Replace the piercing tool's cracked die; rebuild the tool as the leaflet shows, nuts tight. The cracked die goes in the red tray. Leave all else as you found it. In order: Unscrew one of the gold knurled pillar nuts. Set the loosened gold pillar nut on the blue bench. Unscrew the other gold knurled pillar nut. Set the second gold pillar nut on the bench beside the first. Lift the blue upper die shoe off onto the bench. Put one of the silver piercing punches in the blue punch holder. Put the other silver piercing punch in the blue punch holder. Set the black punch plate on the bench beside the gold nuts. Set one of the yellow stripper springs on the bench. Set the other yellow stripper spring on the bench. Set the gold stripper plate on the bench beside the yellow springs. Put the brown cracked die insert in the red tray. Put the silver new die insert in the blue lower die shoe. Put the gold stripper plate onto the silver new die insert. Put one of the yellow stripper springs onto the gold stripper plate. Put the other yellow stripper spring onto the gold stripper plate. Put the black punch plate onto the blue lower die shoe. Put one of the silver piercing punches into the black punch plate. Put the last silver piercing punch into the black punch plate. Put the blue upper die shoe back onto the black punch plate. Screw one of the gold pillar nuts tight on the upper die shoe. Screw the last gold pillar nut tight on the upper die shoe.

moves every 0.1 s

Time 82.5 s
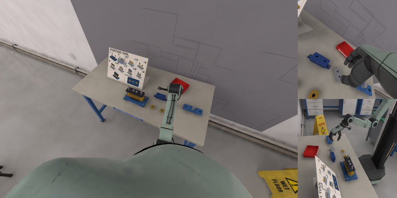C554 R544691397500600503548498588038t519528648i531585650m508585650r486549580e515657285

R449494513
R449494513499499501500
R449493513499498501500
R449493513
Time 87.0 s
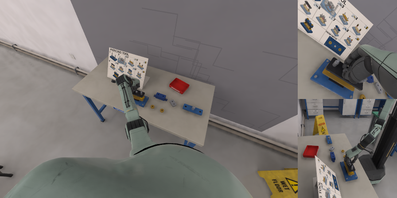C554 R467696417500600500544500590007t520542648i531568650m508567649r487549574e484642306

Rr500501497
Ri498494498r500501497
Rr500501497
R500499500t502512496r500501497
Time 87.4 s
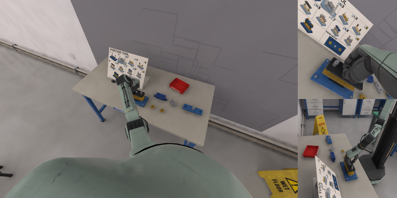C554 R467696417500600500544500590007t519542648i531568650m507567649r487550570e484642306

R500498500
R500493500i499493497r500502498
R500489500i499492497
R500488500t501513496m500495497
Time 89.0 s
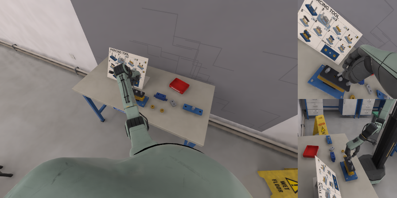C554 R469675418500600500544500590006t520543648i531568650m508567649r487552567e484640309

R535502503
R544511504
R549518504
R550521504
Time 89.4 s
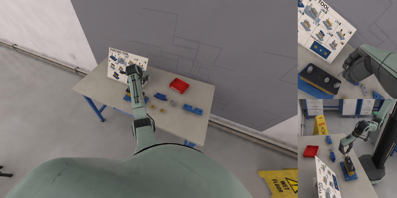C554 R485677419500600500544500590006t520543648i531568650m508567649r487552567e493643308

R550521503
R549521503
R546520504
R542518503
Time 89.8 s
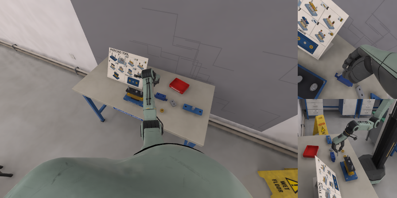C554 R509688421500600500544500590006t520543648i531568650m508567649r487552567e502644307

R534517502
R525515502
R515512501
R507509500
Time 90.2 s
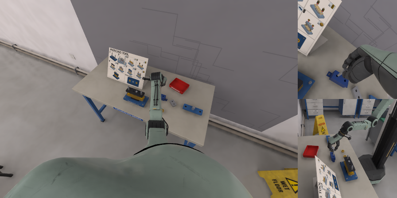C554 R520694421500600500544500590006t520543648i531568650m508567649r487552567e507644307

R502505500
hold
hold
R499503499502500500500
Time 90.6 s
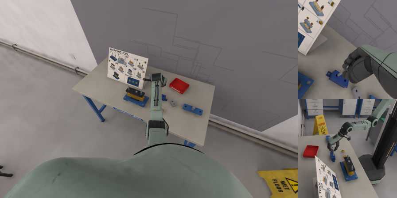C554 R522696421500600500544500590006t520543648i531568650m508567649r487552567e508644306

R500506499503500500500
R500507499
R500506500
R500505500i497490496m500495498
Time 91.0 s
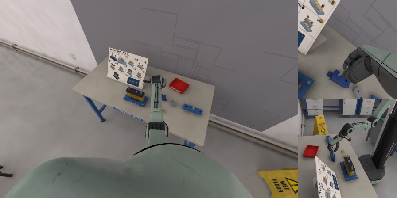C554 R521699421500600503544498590006t520543648i531568650m508567649r487552567e508646305

R500504500
hold
hold
hold
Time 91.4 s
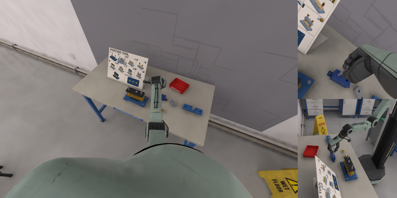C554 R521700421500600503544498590006t520542648i531568650m508567649r487552567e508646305

R500504500
R500510500500500499500
R500514500
R500515500
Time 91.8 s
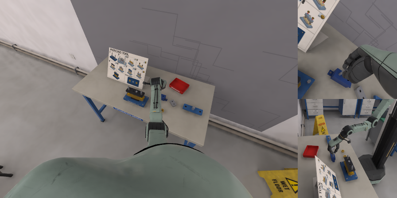C554 R522704421501600502544497590006t520542648i531568650m508567649r487552567e507646305

R500512500
R500508500
R500504500
hold
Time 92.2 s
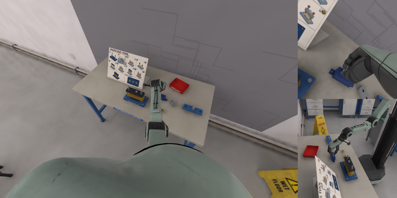C554 R522708421501600503544497590006t520542648i531568650m508567649r487552567e507646305

hold
hold
Rt501507498i499495498m500498499
Rt500499500i500499500m500499500
Ri500501500m500501500
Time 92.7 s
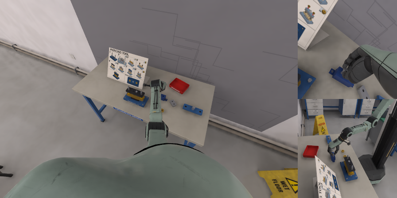C554 R522709421501600503544497590007t520542648i531569650m508568649r487552567e507646305

hold
Rt500500499i500501500m500502500
R500499500t500499500i500501500
R500494500t500495500i500505500m500506500r500500501
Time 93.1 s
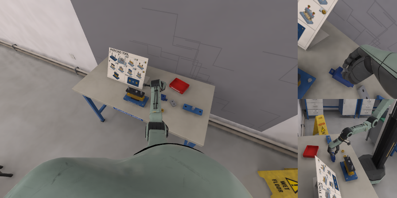C554 R522708421501600503544497590011t519540648i531571650m508570649r487552567e507646305

R500488500t500493501i499509500m500510500r500498505
R499481500i500507500m500508500r500499506
R495474499t500498500r500499506
R486470498r500499506
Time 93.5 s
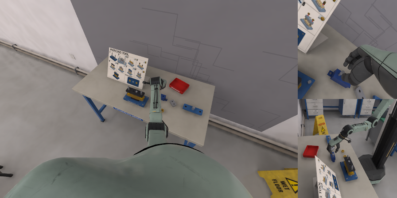C554 R521700421501600503544497590026t519534648i531578650m508578649r487551573e507646304

R475471496499500500500r500499505
R465474494r500498505
R458478494t500500501
R455482493498500500500
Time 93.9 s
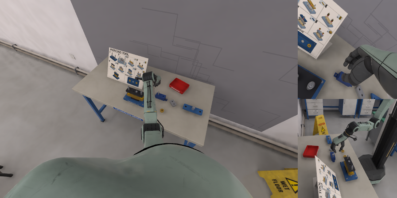C554 R506688419501600503544497590025t519534648i531578650m508579649r487548579e501647304

R453485493
R453487493
R454491493
R459497494499500501500
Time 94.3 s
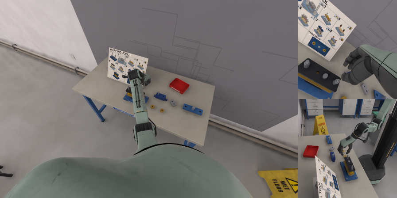C554 R486683416501600502544498590025t519534649i531578650m508579649r487548580e492646304

R465504495
R476513496
R485521497499499500500
R493524498
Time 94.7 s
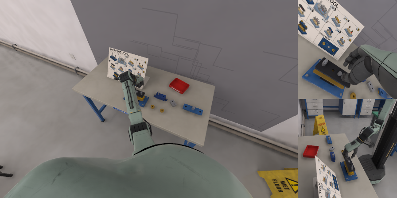C554 R475687414500600500544499590025t519534649i531578650m508579649r487548580e487645303

R498523500
R500518500
R501511500
hold
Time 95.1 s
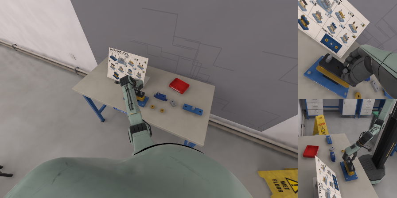C554 R473696414501600500543500590025t519534649i531578650m508579649r487548580e487646302

hold
R500500500
hold
Rt500503500i500498500m500499501
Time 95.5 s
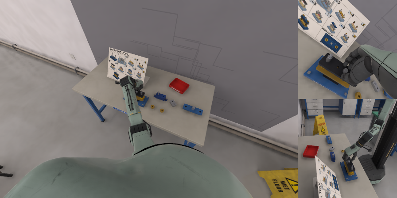C554 R473696414500600500543500590025t519534649i531578650m508579649r487548580e487646302

Rt500506500i500495500m500496501
Ri500495500m500495500
Rt500507499i500495500m500494499
Rt500502499i500495500m500494499
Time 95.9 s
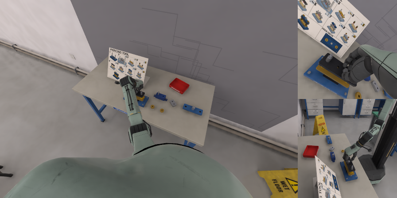C554 R473696414500600500543500590015t519540649i531573650m508574650r487548580e487646302

Ri500495500m500495500
Ri500494500m500496500
Ri500494500m500495500
Rt500502499i499498499m500499499
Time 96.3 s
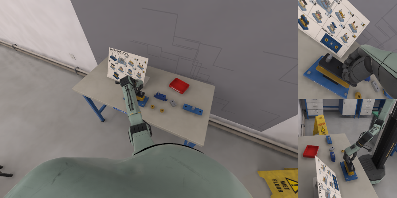C554 R473696414500600500543500590010t519539649i531568651m508569650r487548580e487646302

Rt501509498i499497498m500497498r500501498
Rt502515496i498495497m500495497r500500496
Rt502516495i498493497m500494497
Ri498492497m500493497r500500496
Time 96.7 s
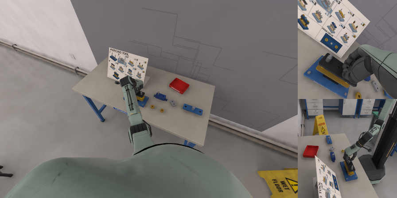C554 R473697414500600500543500590007t520542648i531568650m508568649r487548576e487646302

R500500500t501514496r500500497
Rr500500497
Rm499493497r500501497
R500499500t500511497i499493498m499494498r500501497
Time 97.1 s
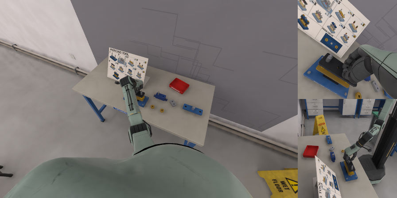C554 R473697414500600500543500590007t520542648i531568650m508568649r487549572e487646302

R500498500t500509497i499494498m499495498r500501497
R500493500r500501497
R500489500
R500488500r500501498
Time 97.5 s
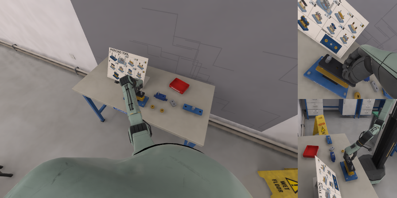C554 R473694414500600500543500590007t520541648i531567650m508568649r487550569e487646302

R500489500
R500493500
hold
hold
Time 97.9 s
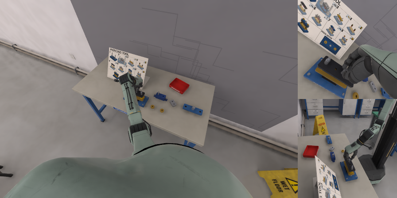C554 R473691414500600500543500590007t519541648i531567650m508568649r487551568e487645303

hold
hold
R501494500
R501487500
R500480499
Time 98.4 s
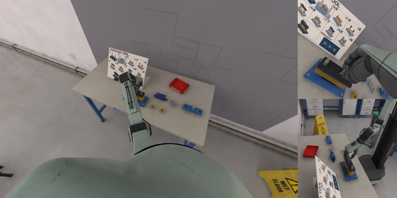C554 R473687414500600500543500590007t519541648i531567650m508568649r487551568e487645303

R500475499
R501470500
R503467501t500510497r500501500
R509468501t500511497m500495498
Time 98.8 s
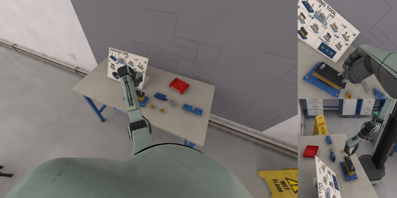C554 R474674414500600500543499590007t519542648i531567650m508568649r487551567e487643305

R518474501t500513496i499494498m500494497
R530485501t500515496i498493498m500493497
R540496501
R546508502t500511497i499494498m500494498
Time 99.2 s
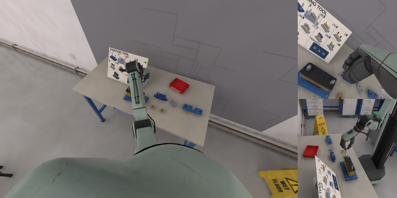C554 R489669415500600500543500590006t519542648i531568650m508568650r487552568e492643307

R549516502t500513496i499493497m500493497
R549521502500501500500t500514495i499492497
R548524502
R547527502
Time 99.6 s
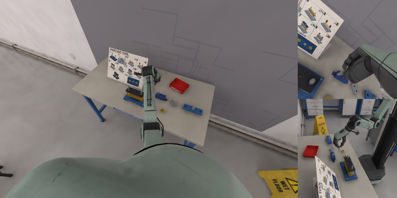C554 R511679415500600499544501590006t519542648i532567650m508568650r487552568e502646305

R546527502
R542526502
R537526501
R528524500
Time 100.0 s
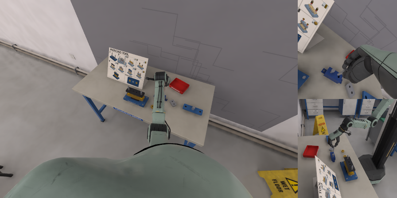C554 R528691416500600499544501590006t519542648i532567650m508568650r487552568e510647303

R518522500
R509517500
R504512500
Rt501511496i498495498
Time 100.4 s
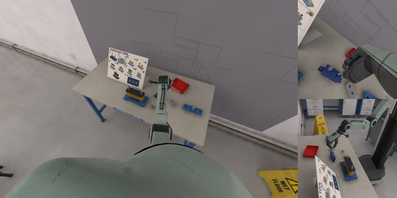C554 R532697416500600499544500590006t519542648i532567650m508568650r487552568e512647302

R500501500t501509497i498496498m499494497
hold
hold
R500501500499500500500i499495499m500495498
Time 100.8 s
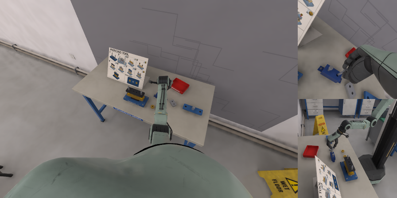C554 R532698416500600500544500590007t519542648i531568649m507568649r487552568e512647302

R500502501498500500500
R499503501498500499500
R499504500
R500505500
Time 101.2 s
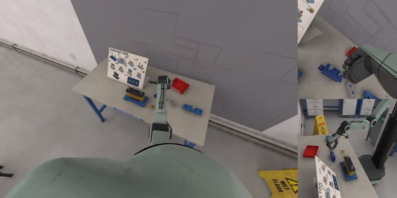C554 R532699416501600497544502590007t519542648i531567650m508568649r487552568e512646303

R500504500
hold
Rt500511497i499494498m500494497
Rt501513496
Rt501514495i498493497m500493496
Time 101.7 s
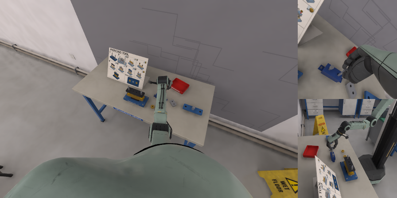C554 R532700417501600498544502590006t519542648i531567650m508568649r487552568e512646304

Rm500493497
hold
Rt501514496
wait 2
R500499499
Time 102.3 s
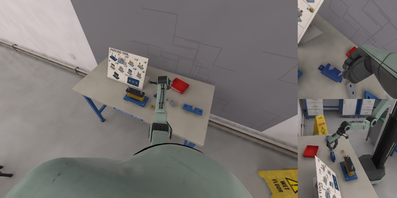C554 R532700416501600497544502590006t519542648i531567650m508568649r487552568e512646304

R500497500
R500495500t500511496i499494498m500494497
R500495500t500509498i499495499m500495498
R500497500
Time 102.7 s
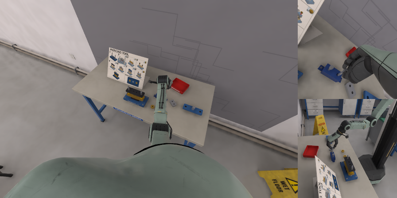C554 R532698416501600497544502590007t519542648i531567650m508568649r487552568e512646303

hold
hold
hold
hold
R501500500500500502500
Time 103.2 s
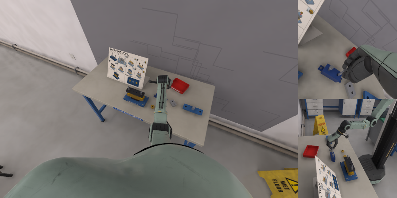C554 R532698416501600497544502590007t519542649i531567650m508568650r487552568e512646303

R501501500
R501503500501500502500
R500504500
R500504499
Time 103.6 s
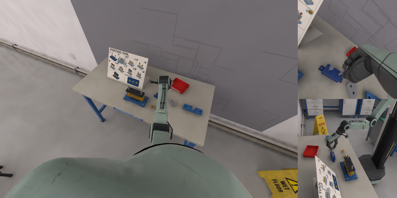C554 R532699416498600498544502590007t519542649i531567650m508568650r487552568e512646303

R500503499
R500502500
hold
hold
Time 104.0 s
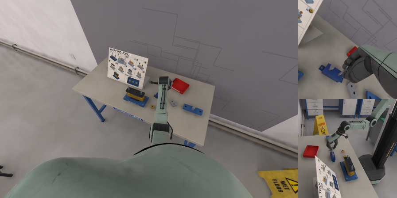C554 R532700416498600498544502590007t519542649i531567650m508568650r487552568e512647303

hold
R500504499
R500510499
R500514500
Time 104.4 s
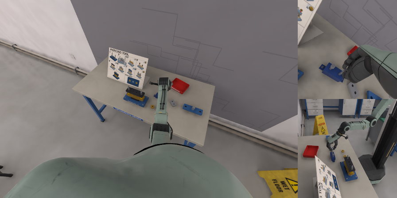C554 R532703416498600498544502590007t519542649i531567650m508568650r487552568e512647303

R500516500
R500512500
R500508500
hold
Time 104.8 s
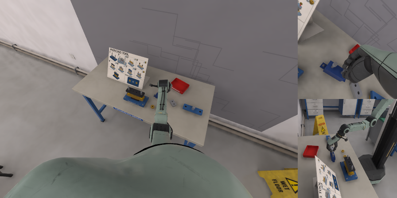C554 R532708416498600498544503590007t519542649i531567650m508568650r487552568e512647303

R500501499
hold
hold
Rt500507498i499497499m500496498
Rt500502499i500499499m500499499
